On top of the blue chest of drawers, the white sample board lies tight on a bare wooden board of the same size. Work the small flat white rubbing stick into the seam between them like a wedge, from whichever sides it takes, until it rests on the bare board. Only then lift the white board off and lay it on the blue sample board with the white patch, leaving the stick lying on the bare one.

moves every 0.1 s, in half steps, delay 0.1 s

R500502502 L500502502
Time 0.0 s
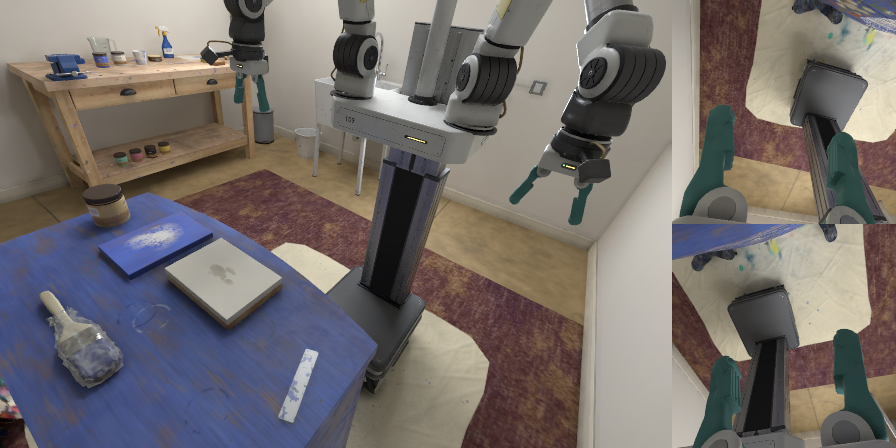C535 R456553437500600500419500559072e505464483 L591562356500600500419500559072e590466419

R500508502 L500508500
R500522502e505516505 L500522500e500516508
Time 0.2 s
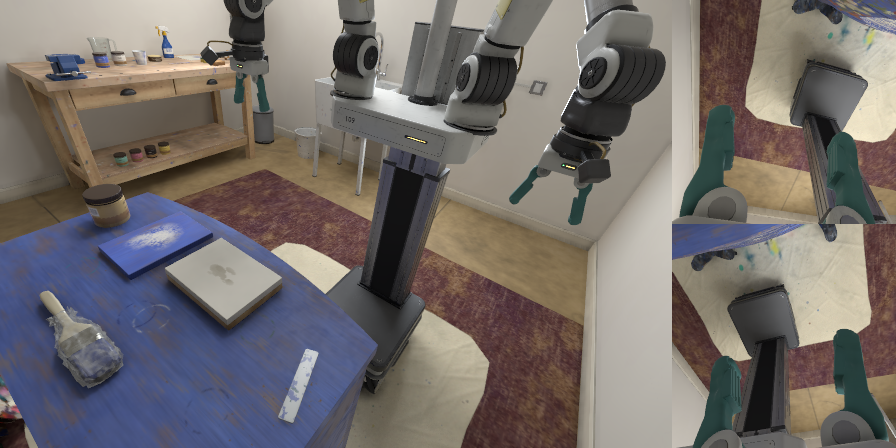C535 R456553437500600500419500559072e505464483 L591562356500600500419500559072e590466419

R500538500e507534506 L502538500e500534510
R502548500e507544506 L502548502e500542510
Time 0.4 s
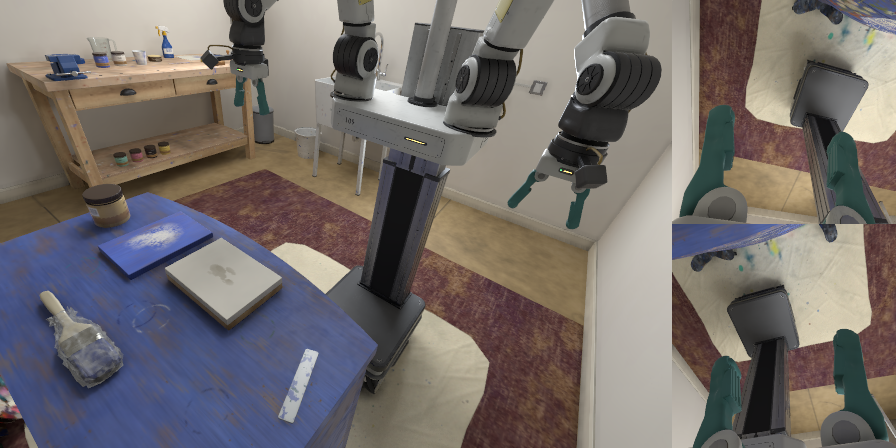C535 R456556437500600500419500559072e505465483 L591565355500600500419500559072e590467418

R502548500e505542505 L500548502e498540508
R502542502e506540508 L500542502e500538510
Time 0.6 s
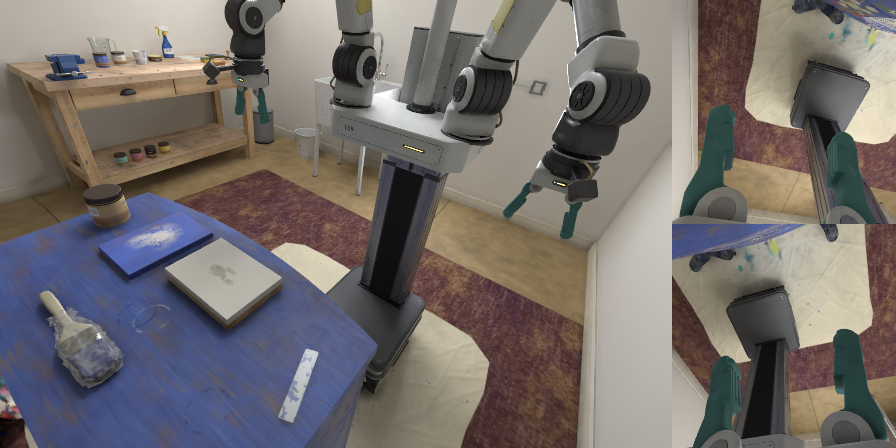C535 R456561437500600500419500559072e505470483 L591570356500600500419500559072e590472418

R500528502e508532510 L500528500e499530514
hold
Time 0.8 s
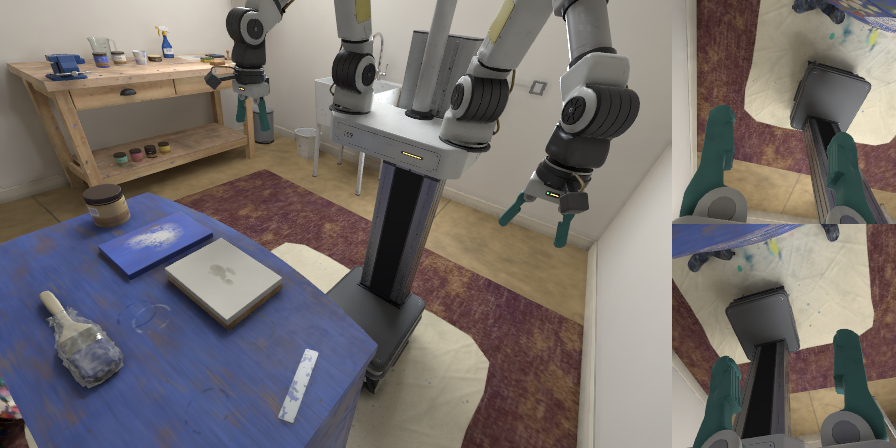C535 R456565437500600500419500559072e505474483 L591574356500600500419500559072e590476418

hold
hold
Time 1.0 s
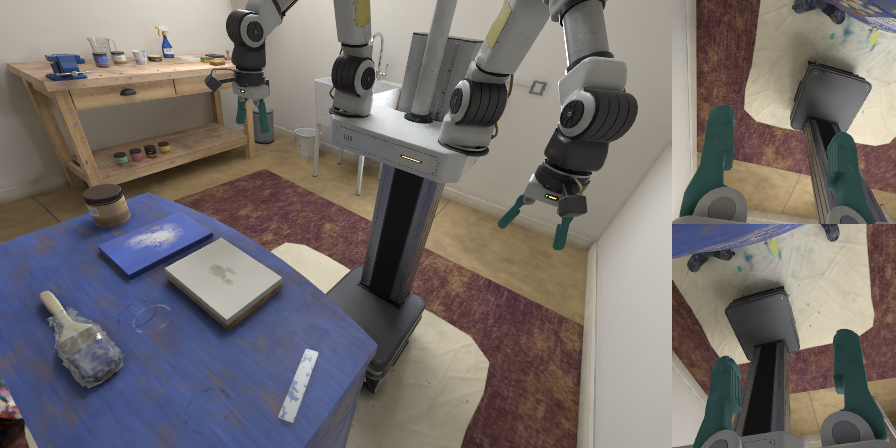C535 R456566437500600500419500559072e505476483 L591574355500600500419500559072e590478419

hold
hold
R501516480498500502478 L479512491496498501460
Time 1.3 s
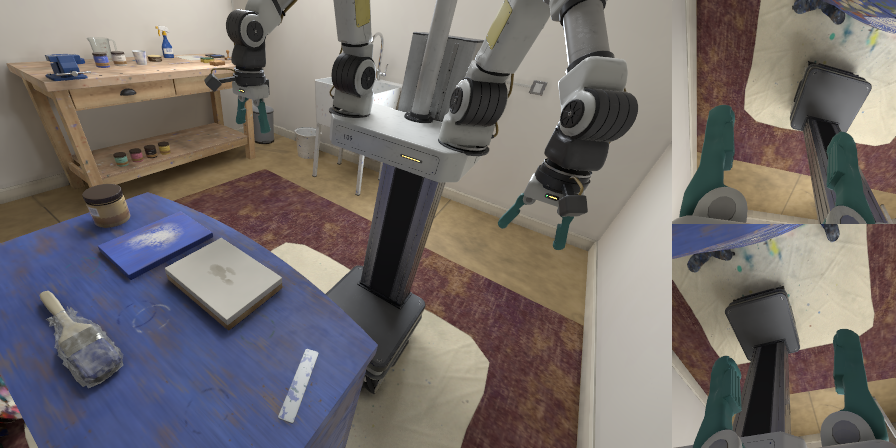C535 R456566437500600500419500559072e505476483 L591574355500600500419500559072e590478419

R502528455495500503500 L453522479493494505460
R501540433492500506500 L429532468488492506460
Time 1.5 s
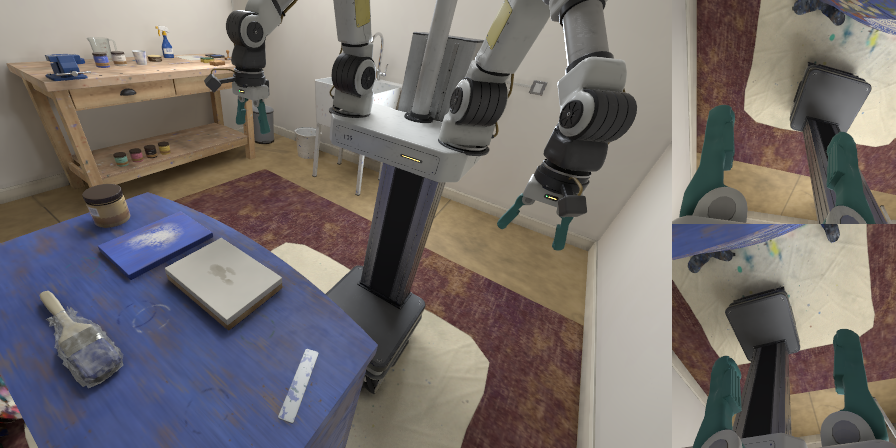C535 R456567435500600499419500559072e505476482 L590575355500600499419500558072e590478418

R502546420490500508500 L415536460486492507500
R503550416488500508500 L411538459484492507460
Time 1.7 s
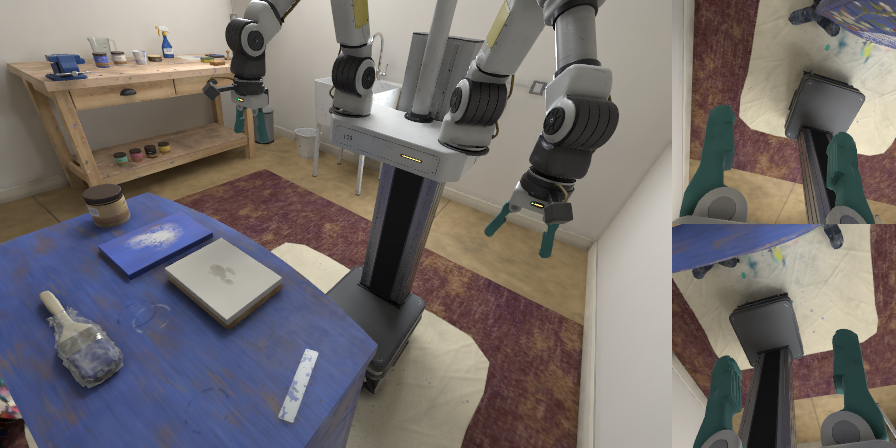C535 R456570428498600497419500559064e502478478 L583578351498600496417501556068e589480415

R503550415488500508500 L409538459484490509466
R503550413488500508500 L409538459484490509500
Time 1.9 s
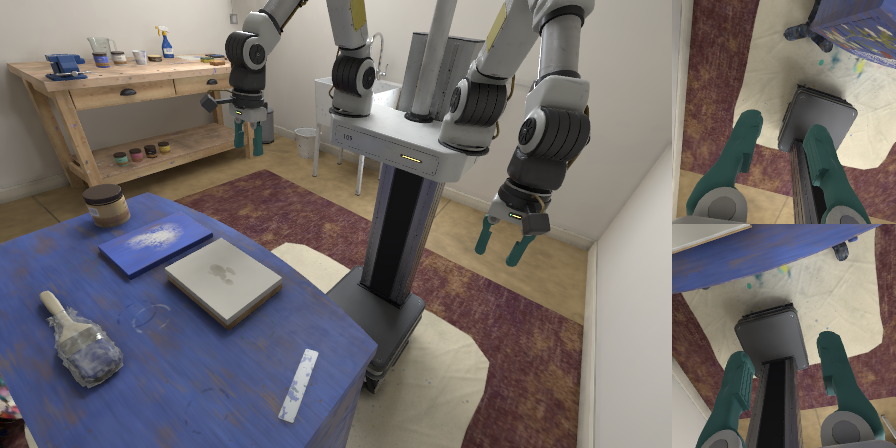C535 R456575420495600494419500559050e499480472 L573582347496599490416502554032e586482411

R501548414490500508500 L409538457484490509500
R503548416490500508500 L409538457484490509500
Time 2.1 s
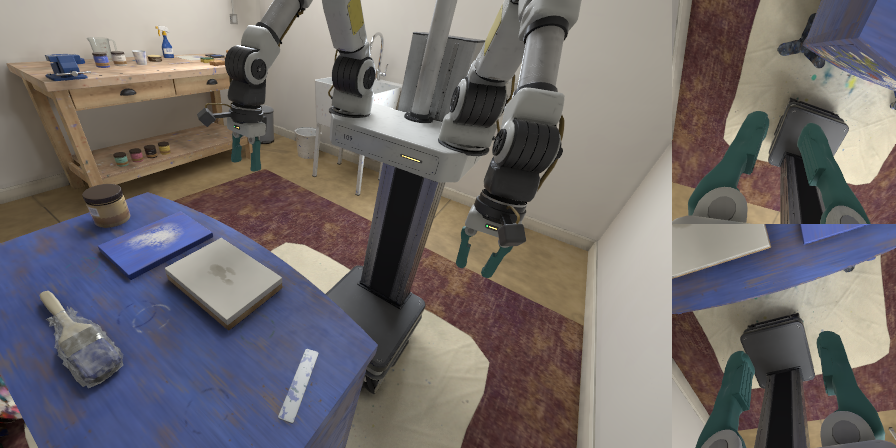C535 R456581410493599490419500559050e497484466 L564586342494599485414502550014e583484407

R503548416488500508500 L409538459484490509500
R503546416488500508500 L411536459484490509500
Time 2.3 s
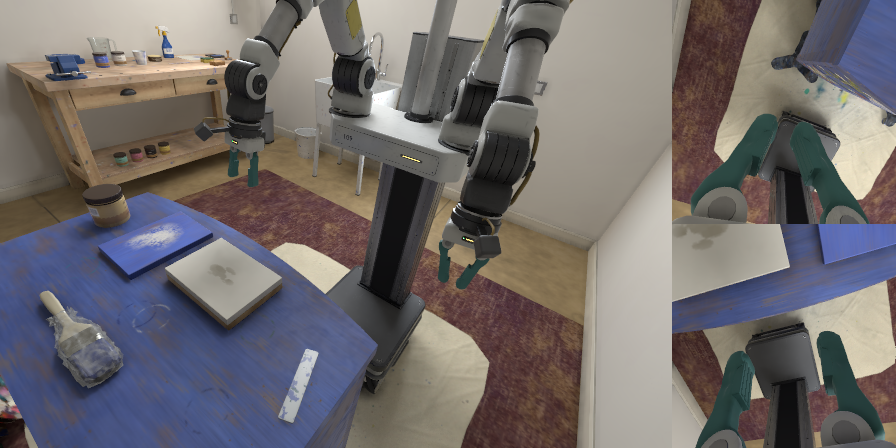C535 R456586401490599488419499559050e495488460 L554590338492598479412502547012e578488403

R503548416488500508500 L411536459484490509500
R503548416488500508500 L411536457482490508500
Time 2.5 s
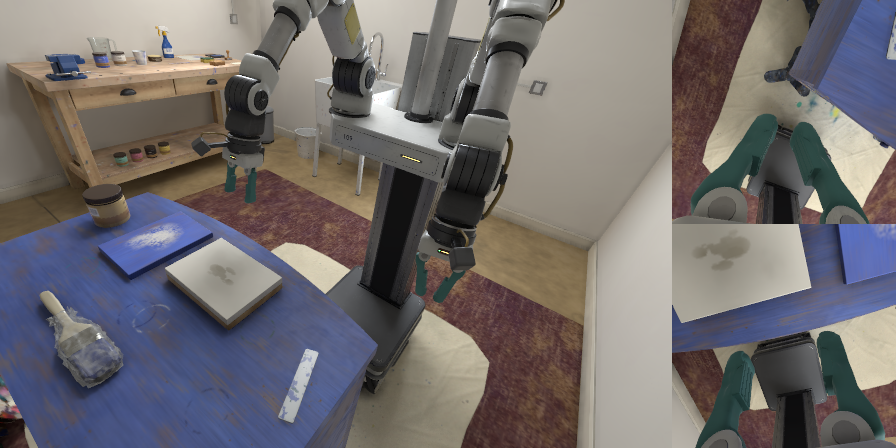C535 R457590392488598484419500559050e494493454 L545593333490596474410502543012e572492400

R503548416488498508500 L407538458482492508500
R502540427490498508500 L407538458484492509500
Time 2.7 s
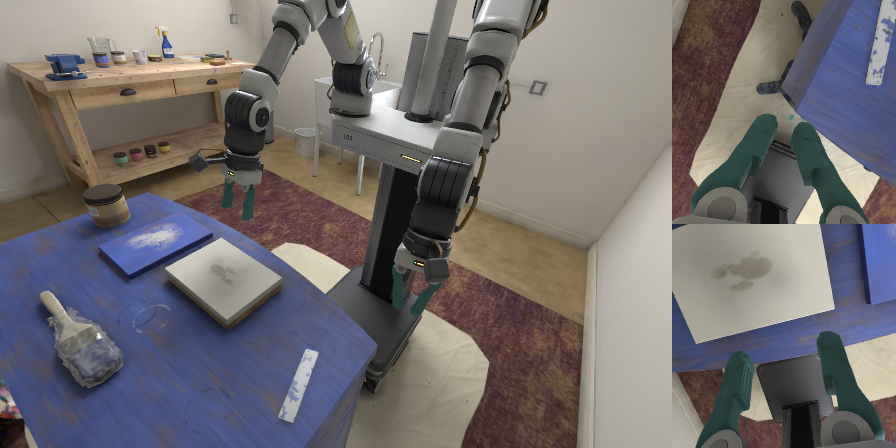C535 R457595384486597480419500559050e493499448 L536597329489594468408502540012e566497397

R503532443492500506500 L411536459484490507500
R501518467 L411536457484490507500
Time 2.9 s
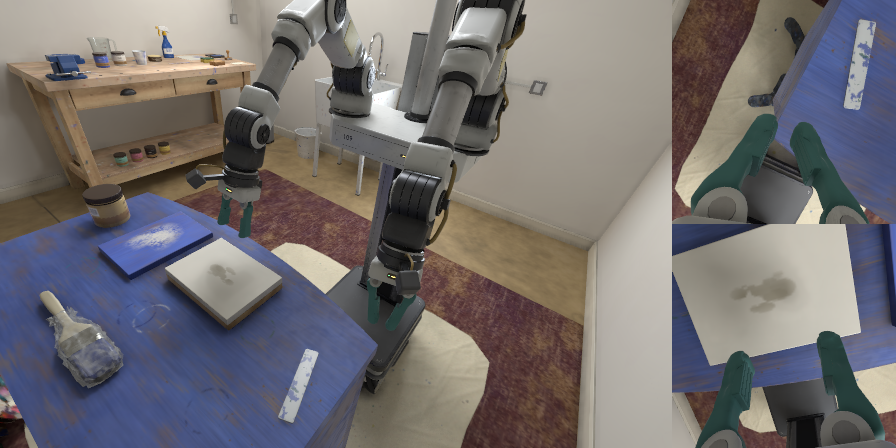C535 R457600376483596477419500559050e494505443 L526601324487592463407502537012e559503396

L407536458482490508500
L411536459482490508500
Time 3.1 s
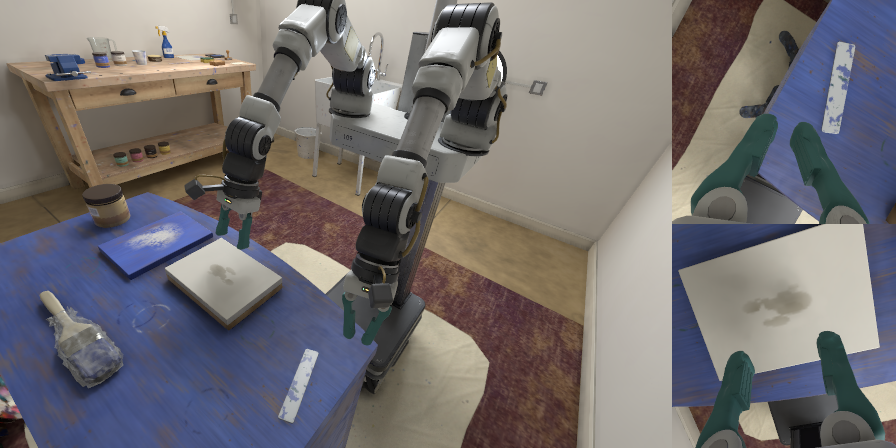C535 R457602371482595476419500559050e494508441 L517605320487590458406502534012e552511395

L419536461484492509500
L437544469488494506500
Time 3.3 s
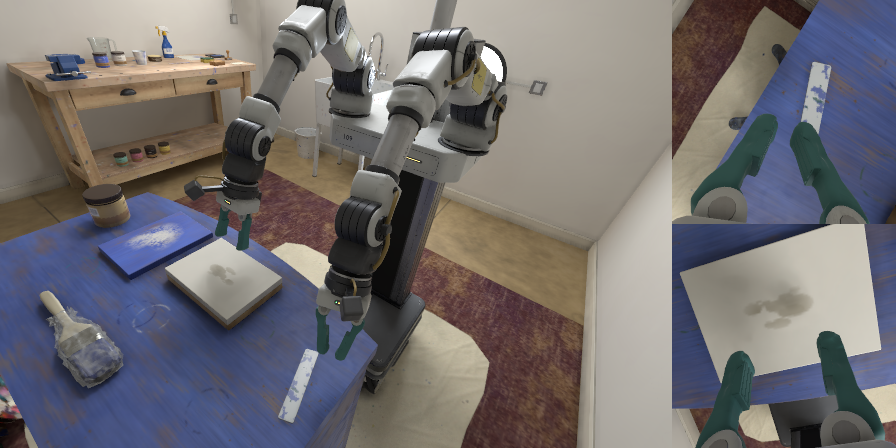C535 R457602371482595476419500559050e494508441 L507609315486587452405501530012e546520395

L459550481491496504500
L479548493
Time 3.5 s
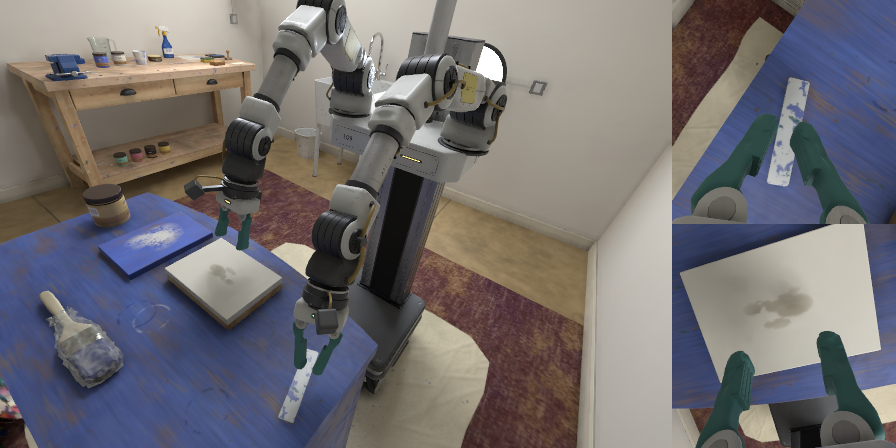C535 R457602371482595476419500559050e494508441 L500613312486585449404500528012e542529395

L494540499
L500524500
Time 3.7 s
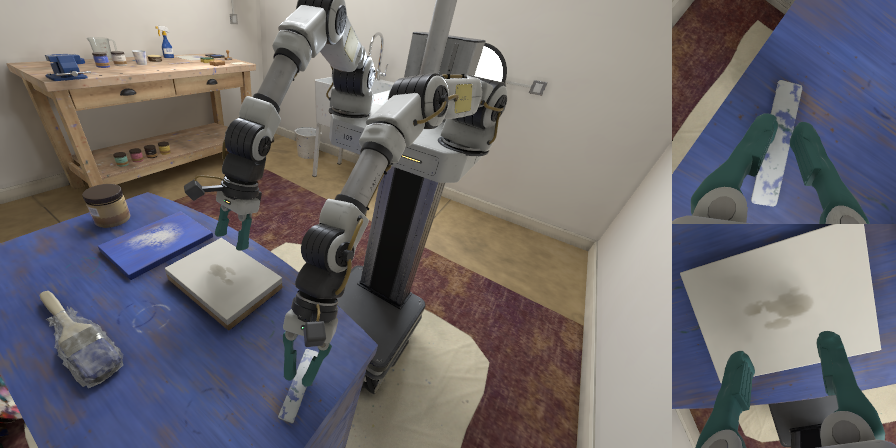C535 R457602371482595476419500559050e494508441 L497618311485583447404500527012e541536395

hold
hold
